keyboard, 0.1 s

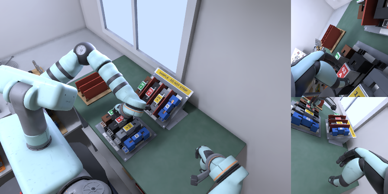R 193 652 254, 0 100 0, 0 0 100, 37, tips 12 14 104, 18 64 105, 3 65 105. L -120 729 497, -14 99 -10, 66 1 -75, 30, tips 13 -18 104, 17 -60 105, 3 -60 106. Base. Camera 803, 0 76 66, 100 0 0

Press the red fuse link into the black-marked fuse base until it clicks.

R> x1 L> a1 r9 w2 q2 z10
